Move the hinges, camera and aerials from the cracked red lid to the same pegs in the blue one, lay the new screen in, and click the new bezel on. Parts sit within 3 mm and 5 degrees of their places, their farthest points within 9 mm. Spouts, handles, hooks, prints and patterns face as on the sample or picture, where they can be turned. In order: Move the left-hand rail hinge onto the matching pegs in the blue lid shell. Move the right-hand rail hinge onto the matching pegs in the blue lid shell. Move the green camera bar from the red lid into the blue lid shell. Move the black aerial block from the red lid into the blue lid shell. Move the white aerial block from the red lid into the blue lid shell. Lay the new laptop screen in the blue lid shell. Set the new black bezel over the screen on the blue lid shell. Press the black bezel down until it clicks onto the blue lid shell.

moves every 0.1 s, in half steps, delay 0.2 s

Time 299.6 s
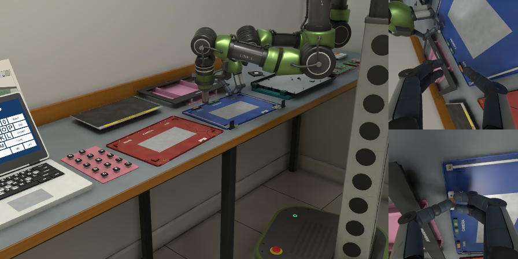C523 R535649682498600500569502427001t500490629i512508631m488509631e631592692 L511631637508564576493577436036t500528645i512474646m488474646e592592593

R502512500
R502512500
R504512500
R504514500i500497499
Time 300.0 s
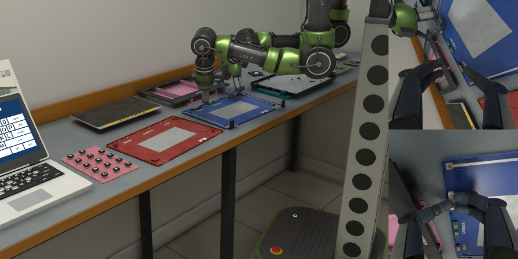C523 R534651682497600501569502428001t500490629i512508631m488509631e631592692 L511631637508564576493577436036t500528645i512474646m488474646e592592593

R504514500
R504512500
hold
hold
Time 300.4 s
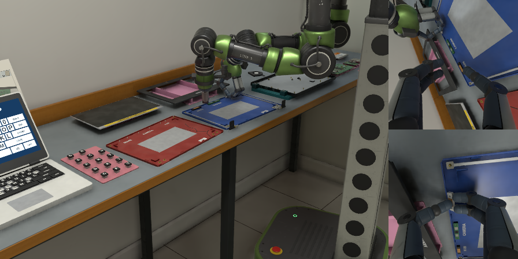C523 R534652682497600501569502428000t500490629i512507630m488507629e631592692 L511631637508564576493577436036t500528645i512474646m488474646e592592593

hold
Ri500498500m500498500
hold
hold
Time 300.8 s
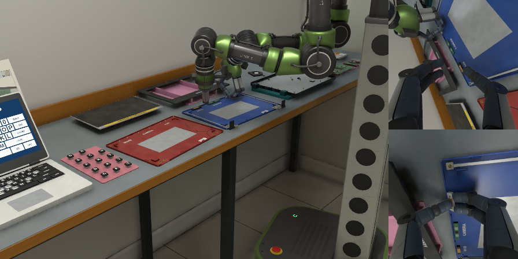C523 R534652682497600501569503428001t500490629i512508630m488507629e631592692 L511631637508564576493577436036t500528645i512474646m488474646e592592593

hold
hold
hold
hold
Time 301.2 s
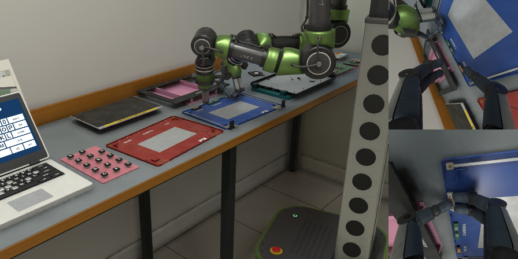C523 R534652682497600501569503428001t500490628i512508630m488508629e631592692 L511631637508564576493577436036t500528645i512474646m488474646e592592593

hold
hold
hold
R506494499
R508482495
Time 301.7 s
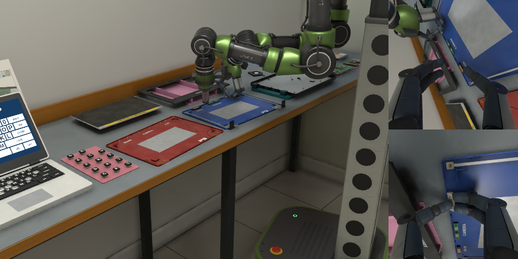C523 R534652682497600501569503428001t500490628i512508630m488508629e631592692 L511631637508564576493577436036t500528645i512474646m488474646e592592593

R516480480500498498500
R523482466500498496500
R528494459
R524504461500500496500
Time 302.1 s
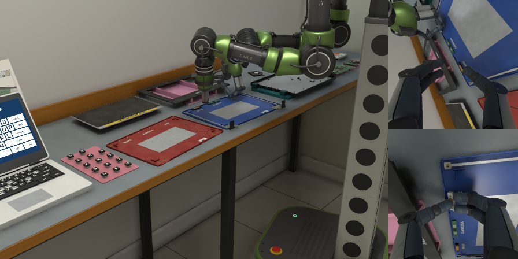C523 R536650680498600501569502428001t500490629i512508631m488508630e632592692 L511631637508564576493577436036t500528645i512474646m488474646e592592593

R517512472
R511516485
R505512493
hold
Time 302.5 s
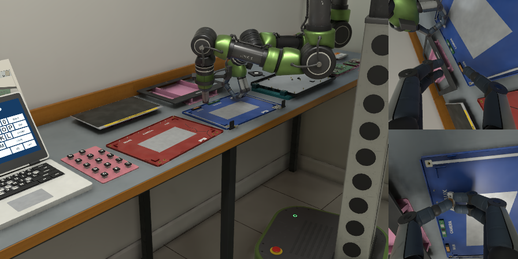C523 R539651675500600501570500428001t500490629i512508631m488508630e632592692 L511631637508564576493577436036t500528645i512474646m488474646e592592593

hold
hold
Rt500503498i500499500m500499500
Rt500499500i500499500m500499500
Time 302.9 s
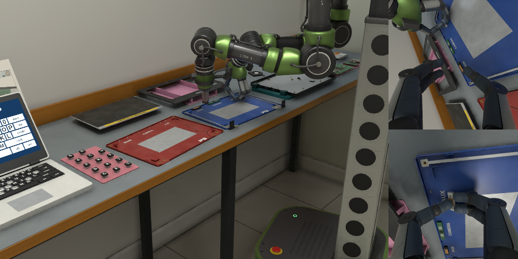C523 R539652674500600500570500428001t500490629i512508631m488508630e632592692 L511631637508564576493577436036t500528645i512474646m488474646e592592593

Rt500498500i500501500m500502500
Rt500497500i500503500m500503500
Rt500496500i500505500m500505500
Rt500496500i500505500m500505500
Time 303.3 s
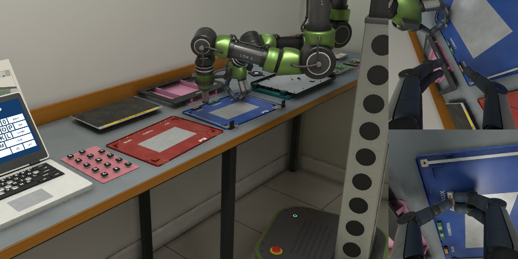C523 R539652674500600500570500428003t500489629i512509631m488509630e632592692 L511631637508564576493577436036t500528645i512474646m488474646e592592593

R502500500t500497500m500503500
Ri500502499m500502500
hold
hold
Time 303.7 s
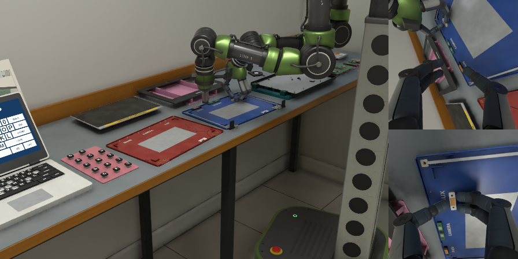C523 R539652674500600500569500428012t500485629i512514631m488513630e632592692 L511631637508564576493577436036t500528645i512474646m488474646e592592593

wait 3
R502500500
hold
hold
Rt500504500i500495500m500495500
hold
Rt500504500i500495500m500495500
Rt500504500i500495500m500495500
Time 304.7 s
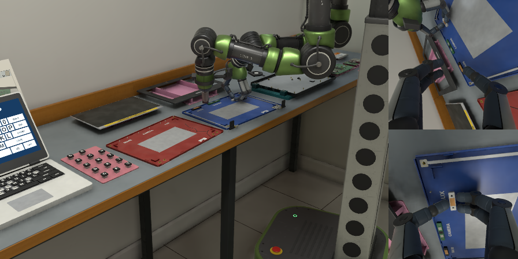C523 R539653674500600500569500428007t500487629i512511631m488511631e632592692 L511631637508564576493577436036t500528645i512474646m488474646e592592593

Rt500499500i500495500m500498500
Rt500501499i500499499m500499499
Rt500502498i500499498m500499498
Rt500503498
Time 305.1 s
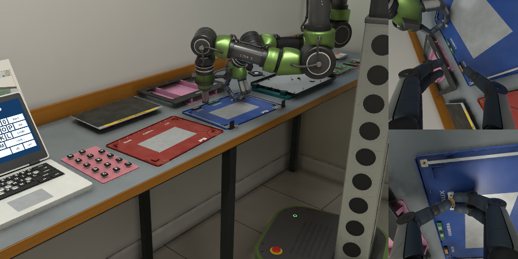C523 R539652674500600500570500428002t500488629i512507631m488508631e632592692 L511631637508564576493577436036t500528645i512474646m488474646e592592593

Rt500504499i500498499m500497499
Rt500504499i500497499
hold
hold
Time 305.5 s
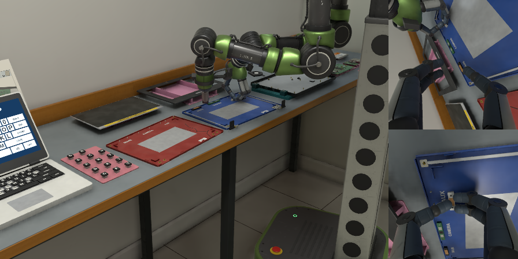C523 R539652674500600500569500428001t500490628i512508630m488508630e632592692 L511631637508564576493577436036t500528645i512474646m488474646e592592593

Rm500496498
hold
R502496500
R502488500
R499482506
R493478515
R488482525
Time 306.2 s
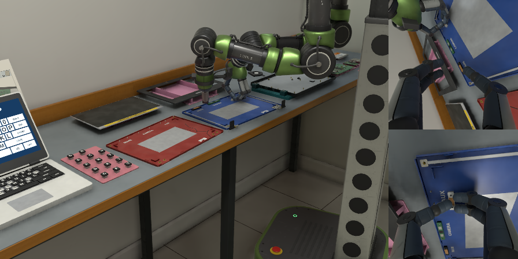C523 R539652674500600500570500428001t500489629i512508630m488508630e632592692 L511631637508564576493577436036t500528645i512474646m488474646e592592593

R483488532500500502500
R483496532
R483502532502500502500
R488504523
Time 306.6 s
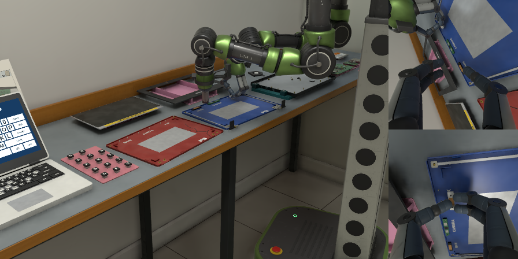C523 R537649678500600500569500428001t500489629i512508630m488508630e631592692 L511631637508564576493577436036t500528645i512474646m488474646e592592593

R493504515
R499504506
hold
hold
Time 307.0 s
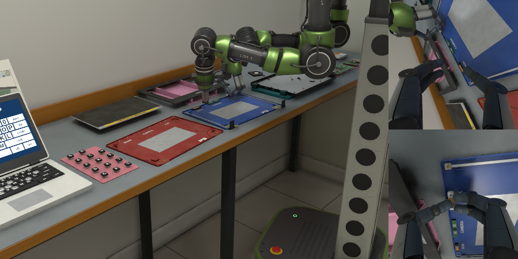C523 R535650682500600501570501428001t500489629i512508630m488508630e631592692 L511631637508564576493577436036t500528645i512474646m488474646e592592593

hold
R502502502
R502506502t500505497
R502508502
R502508500
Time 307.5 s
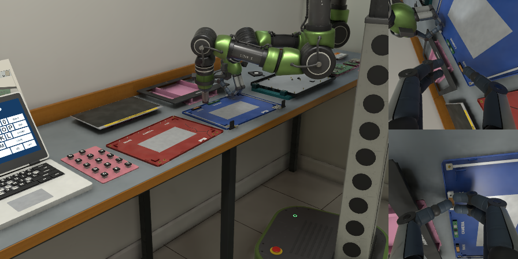C523 R535650682499600501570501428001t500489629i512508630m488508630e631592692 L511631637508564576493577436036t500528645i512474646m488474646e592592593

R502506500
R502504500
R502504500
R502508500
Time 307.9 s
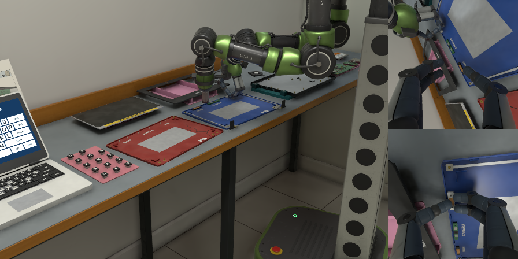C523 R535652682499600501570501428001t500490629i512508630m488508630e631592692 L511631637508564576493577436036t500528645i512474646m488474646e592592593

R502508500
R502510500
R502510500
R502510500
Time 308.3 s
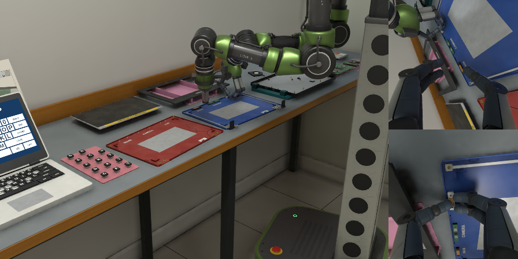C523 R535652682499600501570501428001t500490628i512508630m488508630e631592692 L511631637508564576493577436036t500528645i512474646m488474646e592592593

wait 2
R502508500t500503499i500497499m500497499
R502506500t500501500i500499500m500499500
R502504500t500499500i500501500m500501500
Rt500498500i500502500m500502500
R502502500t500497500
R502498500i500502500
